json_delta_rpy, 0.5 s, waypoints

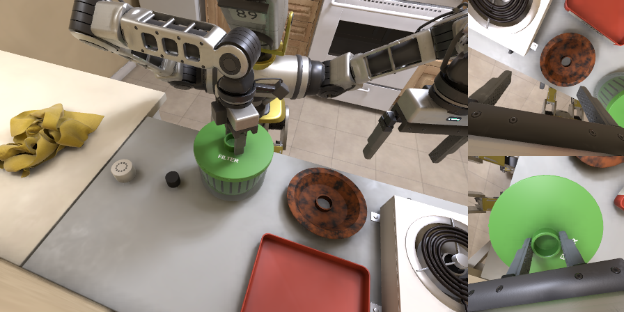R 336 -49 1002, 0 0 -100, 91 42 0, 44. L 409 256 1079, 0 0 -100, 0 -100 0, 110. Base. Camera 697 -37 1415, -61 -2 -79, -6 100 2

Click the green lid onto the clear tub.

{"right": {"position": {"x": 0.0, "y": 0.2, "z": -9.3}, "grip": 0.53}, "left": {"position": {"x": -0.2, "y": 0.1, "z": -0.4}}, "base": {"forward": -0.3, "left": 0.0, "turn_left": 0.0}}
